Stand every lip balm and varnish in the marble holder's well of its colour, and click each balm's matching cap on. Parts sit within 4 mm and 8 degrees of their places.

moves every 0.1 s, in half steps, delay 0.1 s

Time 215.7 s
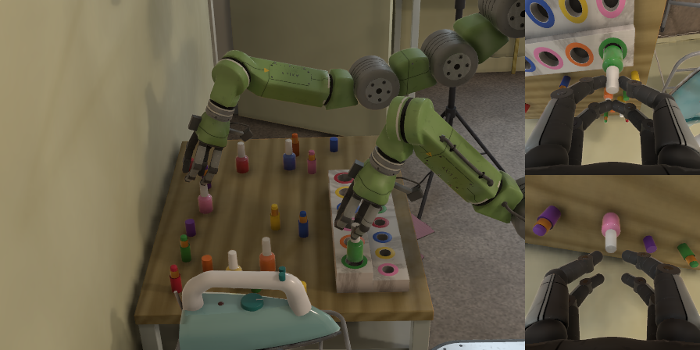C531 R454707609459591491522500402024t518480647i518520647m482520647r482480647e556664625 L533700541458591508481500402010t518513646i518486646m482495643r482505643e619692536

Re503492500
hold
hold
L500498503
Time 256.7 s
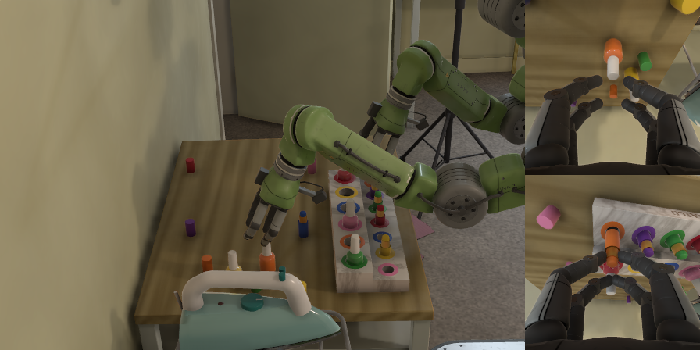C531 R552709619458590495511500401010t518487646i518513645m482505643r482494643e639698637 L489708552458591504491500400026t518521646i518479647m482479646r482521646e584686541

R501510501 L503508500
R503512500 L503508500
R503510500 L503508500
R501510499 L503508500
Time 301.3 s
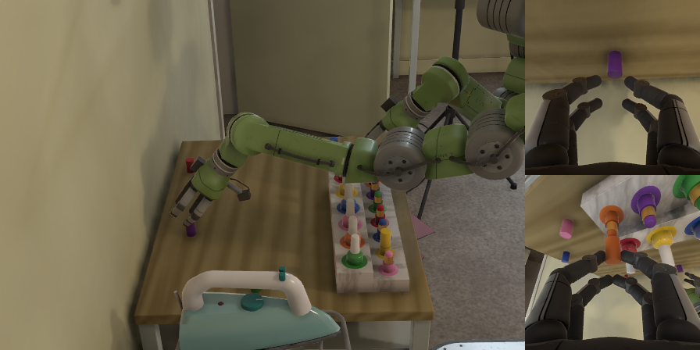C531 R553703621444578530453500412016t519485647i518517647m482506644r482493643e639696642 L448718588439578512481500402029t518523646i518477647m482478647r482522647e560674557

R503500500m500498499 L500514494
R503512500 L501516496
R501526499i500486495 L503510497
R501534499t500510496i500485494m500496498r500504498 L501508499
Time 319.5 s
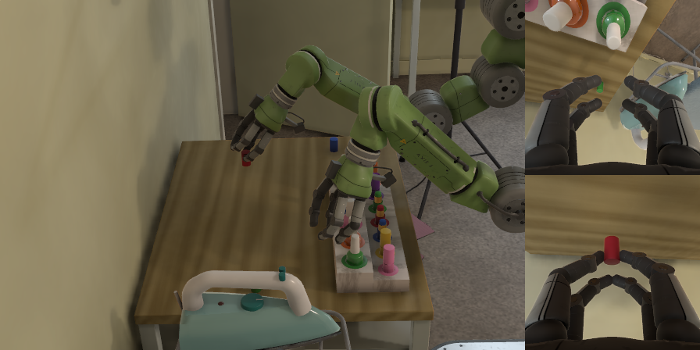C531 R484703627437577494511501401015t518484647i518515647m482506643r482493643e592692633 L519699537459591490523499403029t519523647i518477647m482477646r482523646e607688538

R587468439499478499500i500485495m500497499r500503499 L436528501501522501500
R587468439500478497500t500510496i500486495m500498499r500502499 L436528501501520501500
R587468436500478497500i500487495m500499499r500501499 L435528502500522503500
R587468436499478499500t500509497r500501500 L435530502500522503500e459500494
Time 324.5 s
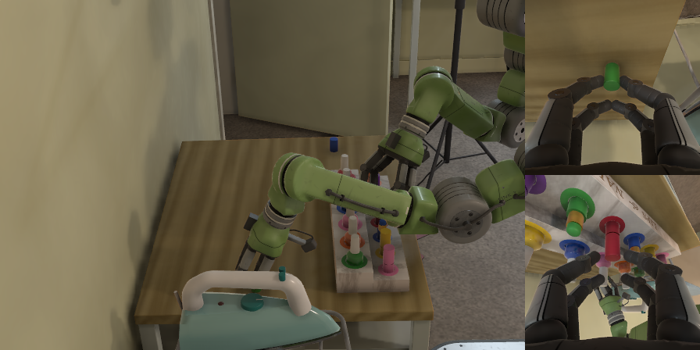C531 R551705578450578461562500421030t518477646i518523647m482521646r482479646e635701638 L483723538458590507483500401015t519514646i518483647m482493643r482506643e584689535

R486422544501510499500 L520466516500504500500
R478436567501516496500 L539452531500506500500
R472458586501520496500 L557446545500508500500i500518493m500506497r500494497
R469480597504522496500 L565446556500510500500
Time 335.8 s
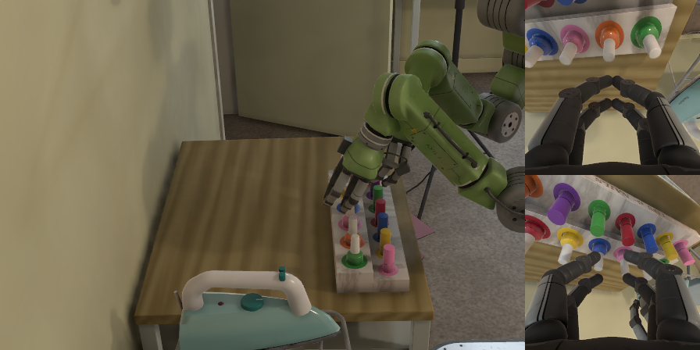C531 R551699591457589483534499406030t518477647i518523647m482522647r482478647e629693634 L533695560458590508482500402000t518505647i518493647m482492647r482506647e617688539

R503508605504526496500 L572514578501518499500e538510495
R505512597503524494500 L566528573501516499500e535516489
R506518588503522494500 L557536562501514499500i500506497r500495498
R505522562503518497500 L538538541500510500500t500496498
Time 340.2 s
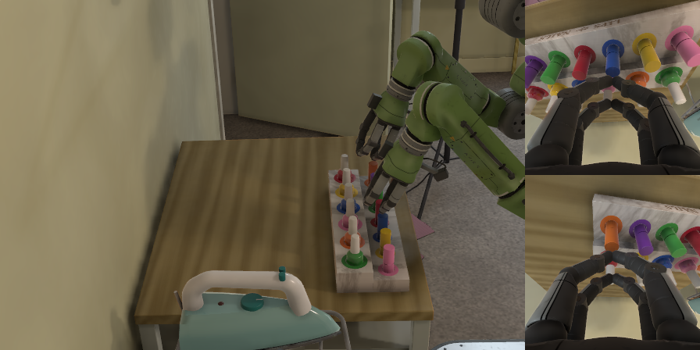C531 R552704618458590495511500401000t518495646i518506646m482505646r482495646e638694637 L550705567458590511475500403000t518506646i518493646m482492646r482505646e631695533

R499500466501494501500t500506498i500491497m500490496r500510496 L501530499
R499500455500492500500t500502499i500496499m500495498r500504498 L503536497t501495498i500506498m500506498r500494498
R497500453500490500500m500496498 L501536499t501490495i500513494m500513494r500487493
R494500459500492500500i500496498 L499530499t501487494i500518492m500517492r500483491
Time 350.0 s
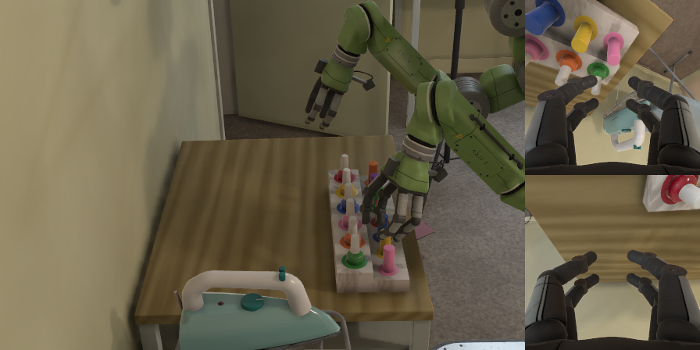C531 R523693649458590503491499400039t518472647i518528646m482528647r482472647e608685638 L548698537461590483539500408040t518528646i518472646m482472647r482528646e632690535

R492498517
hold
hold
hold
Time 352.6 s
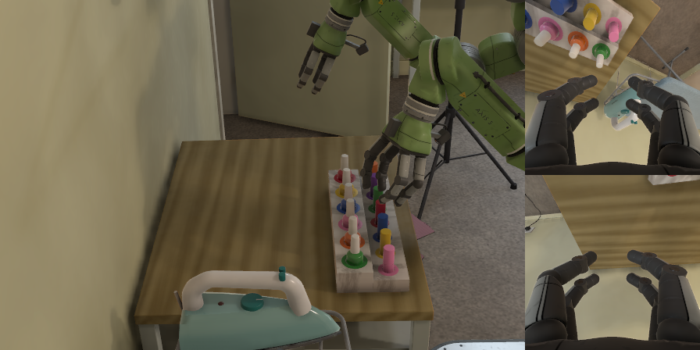C531 R521673653458590505489500401039t518472647i518528646m482528647r482472647e607665639 L548678538461590483539500408040t518528646i518472646m482472647r482528646e632669535

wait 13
L503498500
done
